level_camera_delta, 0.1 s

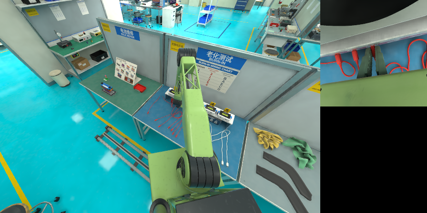R 251 1061 832, 27 87 42, 84 0 -55, 10. Base. Head -10 52. Camera 1088, 0 79 62, 100 0 0

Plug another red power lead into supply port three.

R500500500500500500515 B500500500
